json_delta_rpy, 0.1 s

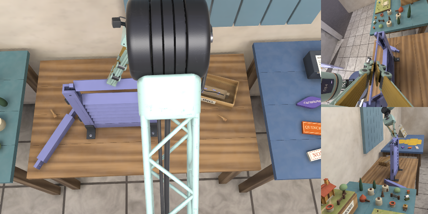R 731 39 456, -30 55 -78, 87 -17 -45, 5. Camera 215 -14 1428, 36 -8 -93, -22 -98 0

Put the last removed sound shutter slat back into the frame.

{"arm": {"position": {"x": 0.6, "y": 1.0, "z": -1.1}, "rotation": {"roll": 0.3, "pitch": 0.0, "yaw": 0.0}, "grip": 0.00}}
